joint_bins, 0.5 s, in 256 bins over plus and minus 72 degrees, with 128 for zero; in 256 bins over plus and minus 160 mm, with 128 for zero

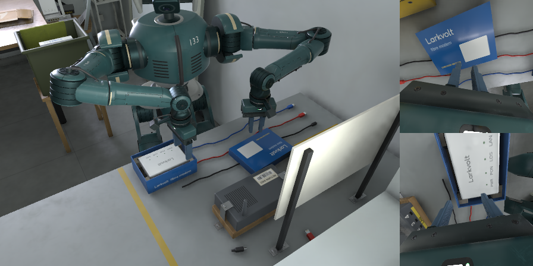R joints 107 25 -109 118 -82 72 165, 352 -58 107, 0 0 -100, -97 -25 0, 67. L joints 97 62 -100 132 -91 85 -124, 335 220 105, 0 0 -100, -24 -97 -1, 24. Torso joints 329. Base. Camera 1089 -226 855, -71 22 -67, 31 95 -1

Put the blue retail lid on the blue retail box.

121 93 134 88 135 131 120 0 129 163 125 123 125 130 135 0 129 128 128 128
